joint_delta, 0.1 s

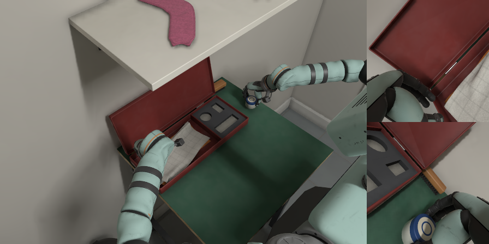R joints 62 70 -54 110 69 -77 81, 569 -259 41, 0 -1 -100, 100 1 0, 37, tips 12 12 104, 18 62 105, 3 61 105. L joints 78 68 -62 104 79 -80 83, 603 228 99, 0 0 -100, -100 -1 0, 20, tips 13 -23 104, 18 -56 105, 3 -56 105. Torso joints 178. Base. Camera 110 470 919, 49 -40 -77, -67 -74 -4

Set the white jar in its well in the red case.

R534503508508540463511485t502525494i500483496m500493498 L500500500499500501500501t500500500i500500500m500501500 B500500500
